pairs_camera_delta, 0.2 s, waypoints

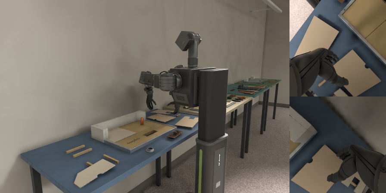R 72 87 1837, 54 77 -33, -51 62 60, 61, tips 13 3 105, 17 76 106, 4 77 105, -10 77 102, -23 78 91. L 210 105 1712, -57 50 65, -47 -85 24, 62, tips 13 -2 105, 17 -76 105, 4 -77 105, -11 -77 102, -24 -79 90. Base. Camera 527, -2 -98 -19

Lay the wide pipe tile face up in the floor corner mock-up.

R: position x=-4 y=+27 z=+13 rotation rx=+0.2 ry=-0.2 rz=+0.1 thumb thumb_x=+0 thumb_y=+0 thumb_z=+0 index index_x=+0 index_y=+0 index_z=+0 middle middle_x=-1 middle_y=+0 middle_z=+0 ring ring_x=+0 ring_y=+0 ring_z=+0 little little_x=+0 little_y=+1 little_z=+0 | L: position x=-3 y=+27 z=+12 rotation rx=+0.2 ry=+0.3 rz=+0.2 thumb thumb_x=+0 thumb_y=+0 thumb_z=+0 index index_x=+0 index_y=+0 index_z=+0 ring ring_x=+0 ring_y=+1 ring_z=+0 | base forward=+0 left=+0 turn_left=+0.0
